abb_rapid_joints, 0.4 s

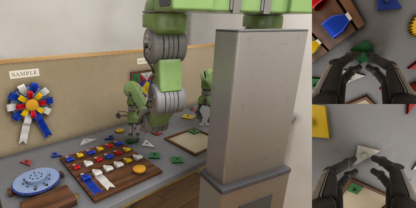R joints 12 -12 73 35 141 116 -97, 509 -290 907, 0 0 -100, -70 -72 0, 32, tips 18 -24 146, 18 24 146, -18 24 147, -18 -23 146. L joints -5 -8 41 70 133 131 -64, 487 162 884, 0 0 -100, 93 -37 0, 11, tips 18 11 147, 18 -15 147, -18 -12 146, -18 12 146. Torso joints 798. Base. Camera -634 553 1452, 86 -40 -31, -41 -91 0
T_ROB_R: MoveAbsJ [12.1,-12.2,72.8,34.6,141.1,116.4,-97.0], vmax, fine, tool0;
T_ROB_R: g_MoveTo 31.9;
T_ROB_R: Set_thumb [18.3,-23.8,146.4];
T_ROB_R: Set_index [18.4,24.1,146.3];
T_ROB_R: Set_middle [-18.4,24.2,146.9];
T_ROB_R: Set_ring [-18.4,-23.3,146.1];
T_ROB_L: MoveAbsJ [-5.0,-7.6,41.3,70.3,132.7,130.5,-64.0], vmax, fine, tool0;
T_ROB_L: g_MoveTo 10.8;
T_ROB_L: Set_thumb [18.4,11.3,147.4];
T_ROB_L: Set_index [18.4,-15.4,147.2];
T_ROB_L: Set_middle [-18.4,-12.2,146.4];
T_ROB_L: Set_ring [-18.4,11.9,146.4];
Set_torso [797.6];
Set_base [0.0,0.0,0.0];

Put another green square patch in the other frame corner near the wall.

T_ROB_R: Set_thumb [18.3,-23.7,146.4];
T_ROB_R: Set_index [18.4,24.2,146.2];
T_ROB_R: Set_middle [-18.4,24.1,147.0];
T_ROB_R: Set_ring [-18.4,-23.4,146.0];
T_ROB_L: g_MoveTo 11.2;
T_ROB_L: Set_thumb [18.4,11.7,146.0];
T_ROB_L: Set_index [18.4,-15.4,146.2];
T_ROB_L: Set_middle [-18.4,-4.3,146.5];
T_ROB_L: Set_ring [-18.4,4.0,146.5];
